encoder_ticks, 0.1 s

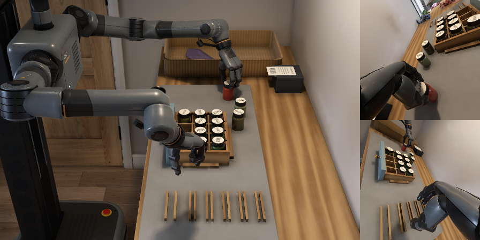R joints 67 104 -69 96 131 -57 -47, 545 -439 182, 1 -1 -100, 68 73 0, 48, tips 17 14 124, 26 79 124, 6 79 125, -13 40 67. L joints 50 48 -34 79 81 -69 -27, 685 216 85, -1 0 -100, -59 81 0, 33, tips 17 -22 124, 26 -72 125, 6 -71 125, -13 -40 66. Torso joints 587. Camera 599 -1515 1034, -5 84 -55, 100 5 -2
2811,3226,1268,3146,3537,1397,1518,48,17,14,124,26,79,124,6,79,125,-13,40,67,2612,2597,1664,2951,2968,1262,1739,33,17,-22,124,26,-72,125,6,-71,125,-13,-40,66,587

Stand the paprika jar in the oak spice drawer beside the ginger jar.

2810,3226,1268,3146,3538,1397,1518,48,17,14,124,26,79,124,6,80,125,-13,40,66,2611,2599,1665,2957,2968,1260,1742,17,21,-61,108,24,-53,119,6,-53,117,-13,-40,63,588
